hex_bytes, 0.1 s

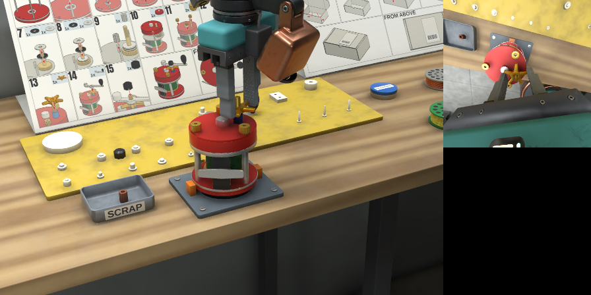R 12 385 892, 0 100 0, 63 0 77, 41. Base. Camera 515, -1 45 89, 100 3 0

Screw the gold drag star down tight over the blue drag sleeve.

7F1805800800801A75AB5800800800
